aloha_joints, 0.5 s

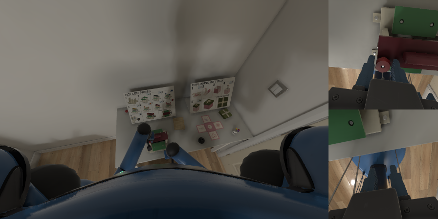R joints -46 -22 114 0 -92 38, 229 -61 93, 0 0 -100, 14 -99 0, 28. L joints -25 -11 111 0 -101 28, 340 95 128, 0 0 -100, 5 -100 0, 34. Torso joints 830. Base. Camera 99 -4 941, 53 -3 -85, -6 -100 0
[-0.435, -0.189, 1.943, -0.002, -1.757, 0.484, 0.37, -0.808, -0.389, 1.990, -0.003, -1.601, 0.665, 0.29, 0.830, 0.000, 0.000, 0.000]

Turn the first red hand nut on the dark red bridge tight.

[-0.435, -0.189, 1.942, -0.002, -1.756, 0.374, 0.00, -0.808, -0.389, 1.990, -0.003, -1.601, 0.665, 0.29, 0.830, 0.000, 0.000, 0.000]
